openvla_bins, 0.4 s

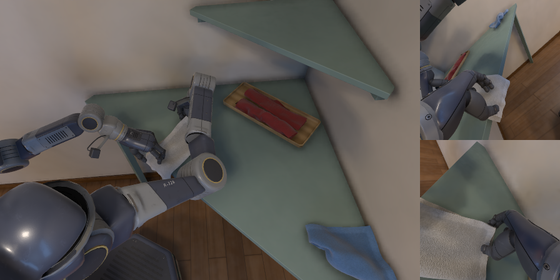R -78 -68 980, 11 71 69, -60 -51 62, 39, tips 15 20 124, 25 74 126, 6 74 125, -10 41 64, -22 39 56. L -202 67 892, 18 59 78, -98 2 21, 40, tips 15 -19 124, 24 -75 126, 6 -75 125, -10 -40 65, -21 -39 58. Base. Camera 776, -5 -59 -81

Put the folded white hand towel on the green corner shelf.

128 128 128 128 128 128 113 128 129 128 128 126 128 128 128 128 128 128 129 129 128 129 128 128 128 128 128 128 113 128 127 128 128 128 128 128 129 128 128 128 128 128 128 129 128 128 128
